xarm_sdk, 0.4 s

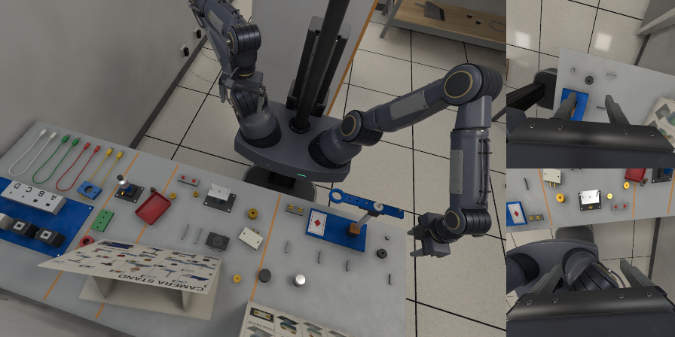R 155 -200 354, 0 0 -100, 0 -100 0, 110. L 369 431 191, -6 -1 -100, 99 16 -6, 55. Base. Camera 778 -17 1002, -52 -10 -85, -29 95 7
right.set_servo_cartesian([155.5, -200.4, 353.5, -179.8, -0.2, 0.0])
right.set_gripper_position(850)
left.set_servo_cartesian([369.4, 430.9, 191.3, -176.7, -0.1, 99.3])
left.set_gripper_position(424)
base.move(0.0, 0.0, 0.0)

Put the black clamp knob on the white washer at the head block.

right.set_servo_cartesian([155.5, -200.5, 353.5, -179.9, -0.2, 0.0])
left.set_servo_cartesian([361.3, 423.9, 95.5, -175.3, -0.1, 104.0])
base.move(0.1, 0.0, 0.0)
